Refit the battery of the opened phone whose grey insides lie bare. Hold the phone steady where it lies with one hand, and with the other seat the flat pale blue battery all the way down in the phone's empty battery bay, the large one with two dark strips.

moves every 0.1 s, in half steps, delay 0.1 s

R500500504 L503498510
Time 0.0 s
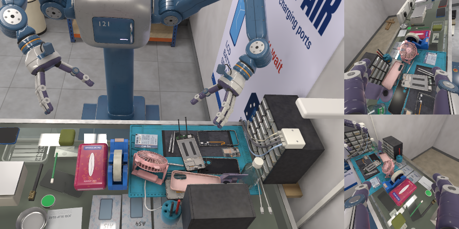C548 R446650396564559451444493418126t500425646i512574647m488574647e402576501 L545663403439561449462534586126t500575645i512426647m488426647e574600514

L509498510
hold
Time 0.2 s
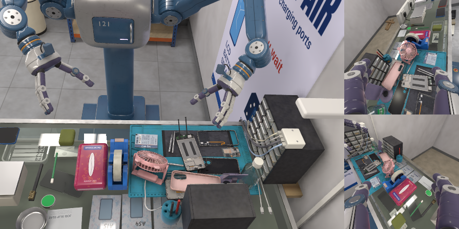C548 R446650396564559451444493418126t500425646i512574647m488574647e402576501 L546663403439561449462534586126t500575645i512426647m488426647e574600514

hold
L503498510
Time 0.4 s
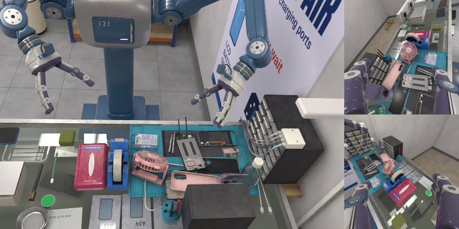C548 R447650396564559451444493418126t500425646i512574647m488574647e402576501 L546663403439561449462534586126t500575645i512426647m488426647e574600514

R498498504
hold
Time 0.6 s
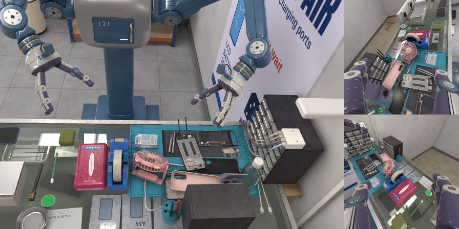C548 R446650396564559451444493418126t500425646i512574647m488574647e402576501 L546663403439561449462534586126t500575645i512426647m488426647e574600514

hold
hold
hold
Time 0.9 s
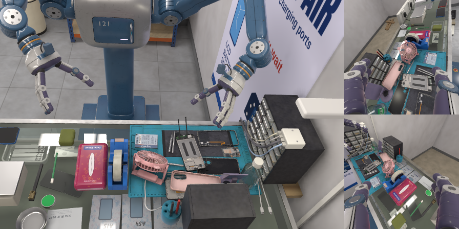C548 R446650396564559451444493418126t500425646i512574647m488574647e402576501 L546663403439561449462534586126t500575645i512426647m488426647e574600514

hold
R500498504
Re507508451 L503500510e479490449
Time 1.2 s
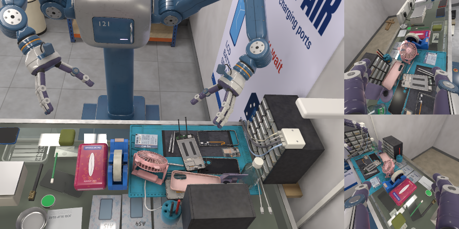C548 R446650396564559451444493418126t500425646i512574647m488574647e402576501 L546663403439561449462534586126t500575645i512426647m488426647e574600514

Re507502447 Le481486449
Re507500446 Le481482447
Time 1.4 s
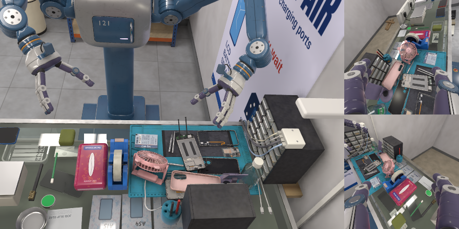C548 R446650396564559451443493418126t500425646i512574647m488574647e402575501 L546663403439561449462534586126t500575645i512426647m488426647e574600514

Re507498444 Le481482447
R500500504e507496442 L505498510e483478445
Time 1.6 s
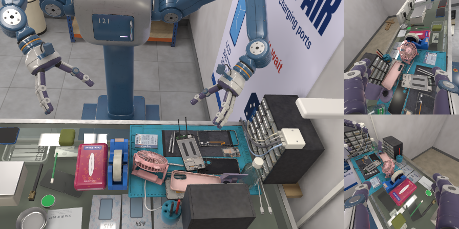C548 R446650396564559451444493418126t500425646i512574647m488574647e402572499 L546664403439561449462534586126t500575645i512426647m488426647e575598513

Re506494440 Le483476445
Re506492440 L505500510502498500500e481474443
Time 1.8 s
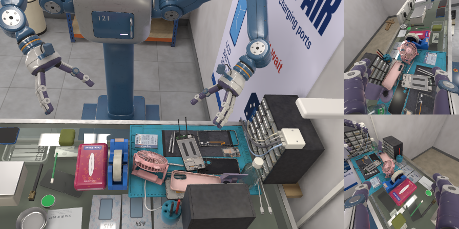C548 R446650396564559451444493418126t500425646i512574647m488574647e402571498 L546664403439561449462534586126t500575645i512426647m488426647e576597513

R498500504e506492438 Le480472441
Re508490437 Le480470441
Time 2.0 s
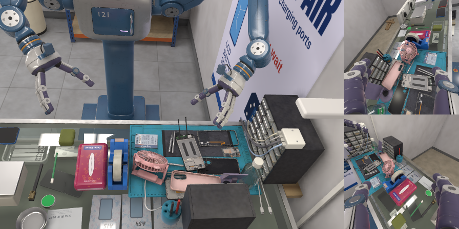C548 R446650396564559451444493418126t500425646i512574647m488574647e402566495 L546664403439561449462533586126t500575645i512426647m488426647e577593511

Re508490435 Le480470439
Re510492435 L505496512e478470439
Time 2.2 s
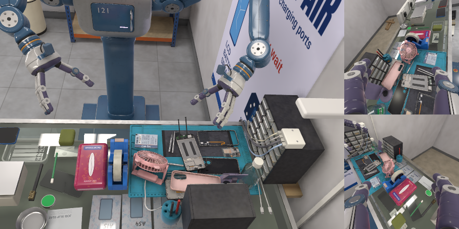C548 R446650396564559451444493418126t500425646i512574647m488574647e402565494 L546664403439561449462533586126t500575645i512426647m488426647e577591510

Re510494437 Le478470437
Re510494437 Le476470435
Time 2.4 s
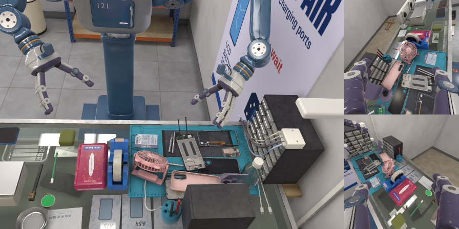C548 R446650396564559451444493418126t500425646i512574647m488574647e402560490 L546664403439561449462533586126t500575645i512426647m488426647e578587508

Re510496437 Le476472435
Re510498437 Le474472433
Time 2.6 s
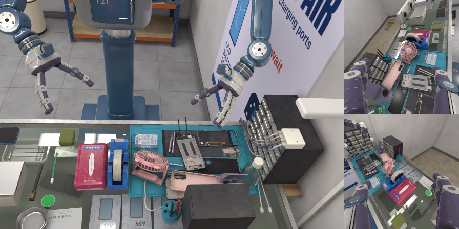C548 R446650396564559451444493418126t500425646i512574647m488574647e402557487 L546664403439561449462533586126t500575645i512426647m488426647e578584506

Re510498437 Le472472434
Re510500437 Le472472432
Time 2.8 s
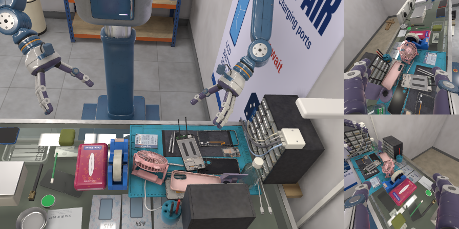C548 R446650396564559451444493418126t500425646i512574647m488574647e403554484 L546664403439561449462534586126t500575645i512426647m488426647e578581504

R500498506e510502439 Le470474432
Re511504441 L507496510e470476432
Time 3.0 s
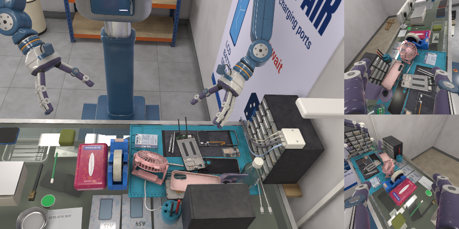C548 R446650396564559451444493418126t500425646i512574647m488574647e403551481 L546664403439561449462533586126t500575645i512426647m488426647e578578502

Re511508445 Le470480434
Re509512451 Le468486438
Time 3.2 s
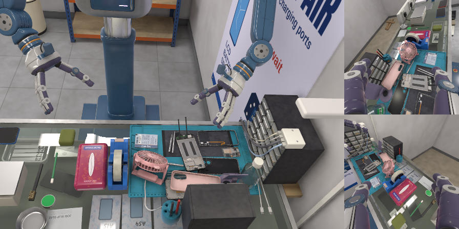C548 R446650396564559451444493418126t500425646i512574647m488574647e403550479 L546664403439561449462533586126t500575645i512426647m488426647e578577501

Re509516455 Le468490440
Re508518459 Le468494442
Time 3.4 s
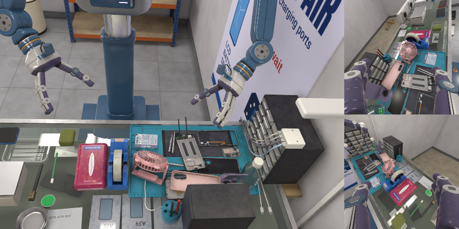C548 R446650396564559451444493418126t500425646i512574647m488574647e403548477 L546664403439561449462533586126t500575645i512426647m488426647e578574499

L505494510
Re508522465 Le469498448
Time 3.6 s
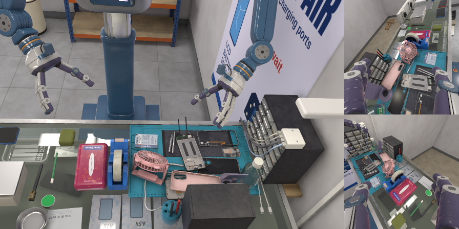C548 R446650396564559451444493418126t500425646i512574647m488574647e403548476 L546664403439561449462533586126t500575645i512426647m488426647e578573498

hold
hold
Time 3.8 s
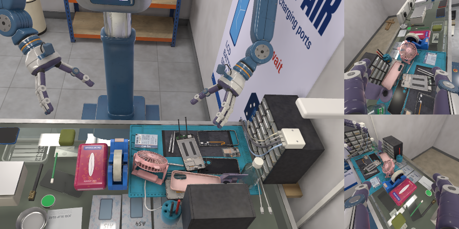C548 R446650396564559451444493418126t500425646i512574647m488574647e403547475 L546663403439561449462533586126t500575645i512426647m488426647e578572498

hold
hold
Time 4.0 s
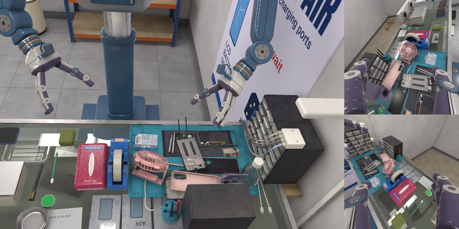C548 R446650396564559451444493418126t500425646i512574647m488574647e403547475 L546664403439561449462533586126t500575645i512426647m488426647e578573498

R502502506494496500500 L500504508506500496500t500495500i500506500m500506500
R505508510488492501500 L492514506511502489500t500488500i500512500m500512500
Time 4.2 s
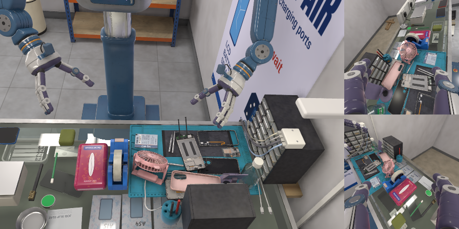C548 R446650396564559451444492418126t500425646i512574647m488574647e403547475 L546664403439561449462533586126t500575646i512426647m488426647e578573498

R509516512482488503500 L484524503517504485500t500488500i500512500m500512500
R511520511478486503500 L478530501519504481500t500490500i500511500m500511500
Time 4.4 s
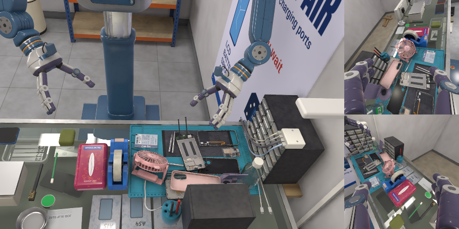C548 R448652397566556450448485416126t500425646i512574647m488574647e404549473 L544667403442568455465530589110t500564646i512437647m488437647e573570493

R513522513476484503500 L472536504519504477500t500493500i500511500m500511500
R513522513474482504500 L468536504517504475500t500495500i500511500m500511500
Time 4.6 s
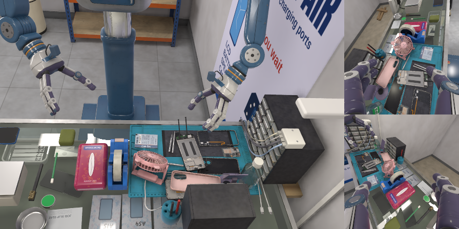C548 R449654398567554449452479415126t500425646i512574647m488574647e404550472 L541670402446574460469527591102t500561646i512441647m488441647e570569490

R515524515474480504500 L466536506510504473500t500495500i500511500m500511500
R515524515474482504500 L462534506504504472500t500494500i500511497m500511497
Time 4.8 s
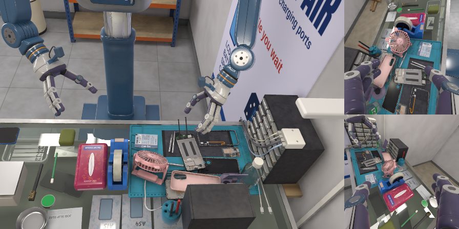C548 R451658399571549449461468414126t500425646i512574647m488574647e405554468 L537676402455582466474525593090t500557646i512450647m488450647e559566482

R513524515474482504500 L458534508502504472500t500492500i500511493m500511493
R513524515474480504500 L459532510502504474500t500491499i500505496m500505496
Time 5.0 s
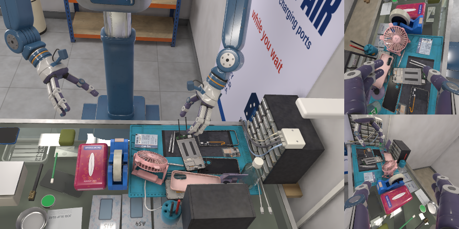C548 R452660400573545449467458415126t500425646i512574647m488574647e405558465 L532680403463587467478526594077t500552646i512458644m488458644e551565478

R515524513474480502500 L457530511501502476500t500491498i500505494m500505494
R515524513474482502500 L455530511501502478500t500491494
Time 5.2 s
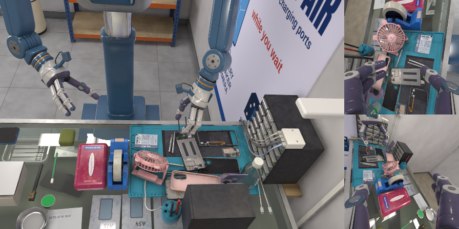C548 R454663401577541451474450417126t500425646i512574647m488574647e405561462 L528684404472590468482527594069t500547645i512461641m488461641e543564474

R515524513472482504500 L451530515503504480500t500492492i500501498m500501498
R515524513472482504500 L451530517503504482500t500496502i500504498m500504498
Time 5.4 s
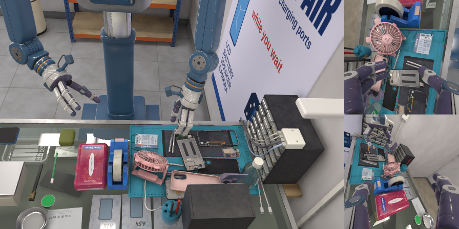C548 R455665402579538452479443420126t500425646i512574647m488574647e406564460 L524687404477592470485527595062t500542642i512463639m488463639e538563473

R515524515474480504500 L451530519507504484500t500501502i500500499m500500499
R513524515474480504500 L451530517513504487500t500498497i500499500m500499500
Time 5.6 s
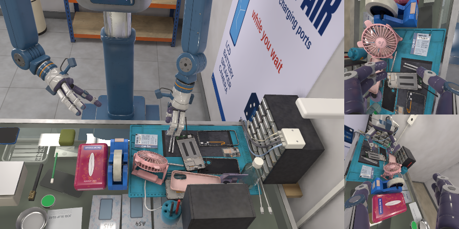C548 R457668403581535454485435425126t500425646i512574647m488574647e406568458 L519690406484595472488526596059t500540642i512464638m488464638e528564470

R513524513474482504500 L451532517517504489500t500494497i500502500m500502500
R515524513474482504500 L455532517517504489500t500500496i500499500m500499500
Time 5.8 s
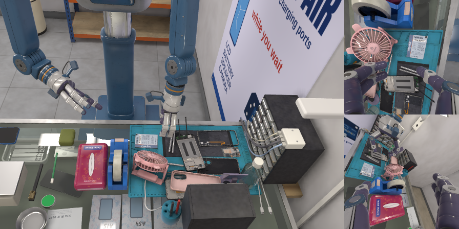C548 R459671404584532456492428431126t500425646i512574647m488574647e406572455 L514694407488597478491521597058t500538640i512463638m488463638e519566468

R517524513474482504500 L457534517519506489500t500501497
R515524513474482504500 L459534518519506489500
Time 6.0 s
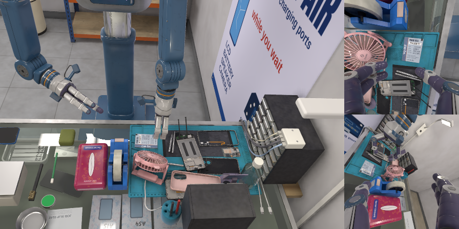C548 R460674405587529459497421439126t500425646i512574647m488574647e407576453 L510698409493599485493515599056t500537639i512464638m488464638e511569466

R515524513474480506500 L461534518517506491500
R515524513474482506500 L463536518516506493500
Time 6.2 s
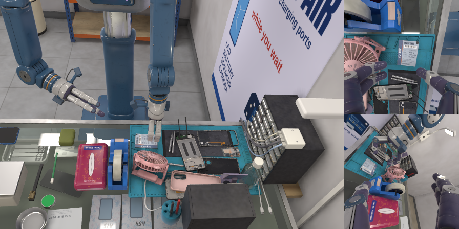C548 R462676406589526463503415447126t500425646i512574647m488574647e408580452 L506702410497600492496507600058t500538637i512463638m488463638e505573464

R513518513478484503500 L477536511512502495500
R511516511480486503500 L488534507
